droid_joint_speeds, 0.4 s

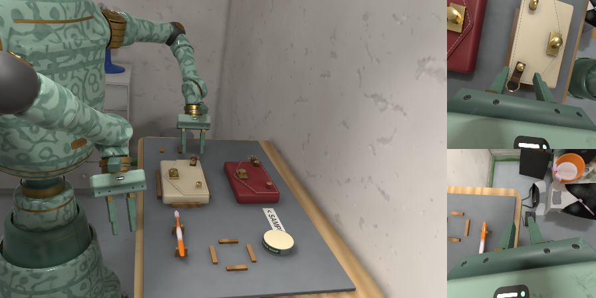R joints 101 27 -127 119 -159 100 112, 446 -197 886, 42 -35 -84, -64 -77 0, 27. L joints 84 82 -113 124 -117 42 -24, 367 301 858, 24 -38 -89, -83 -55 1, 50. Torso joints 337. Base. Camera 837 -743 1396, -30 86 -41, 92 37 12

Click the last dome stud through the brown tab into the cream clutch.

[0.00, 0.00, 0.00, 0.00, 0.00, 0.00, 0.00, 0.76, -0.14, -0.10, -0.03, -0.12, -0.06, -0.18, 0.09, 0.54, 0.000, 0.000, 0.000, 0.000]
